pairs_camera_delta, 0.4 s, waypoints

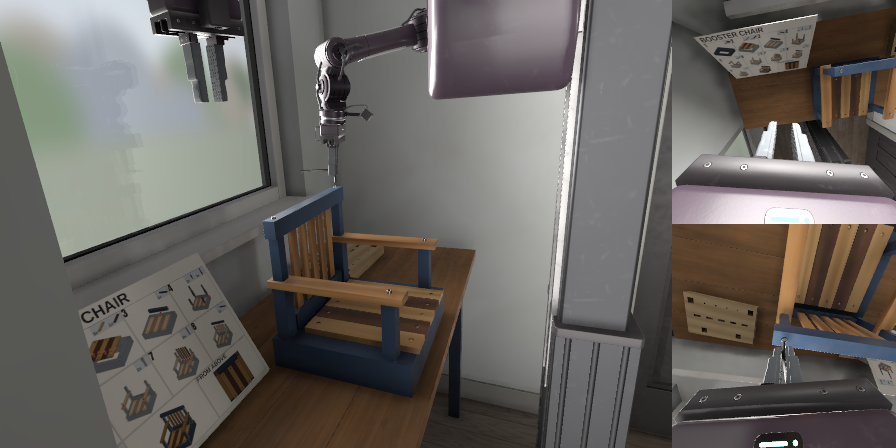R -8 -142 1046, -1 95 30, -17 29 -94, 5. L -174 -181 546, 7 96 29, 61 -27 74, 20. Base. Camera 546, -7 -96 -29

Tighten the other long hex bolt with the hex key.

R: position x=+1 y=+0 z=+0 rotation rx=-1.3 ry=-16.7 rz=-5.1 grip=-1 | L: position x=+0 y=+0 z=+0 rotation rx=+0.4 ry=+0.1 rz=-0.4 | base forward=+0 left=+0 turn_left=+0.0
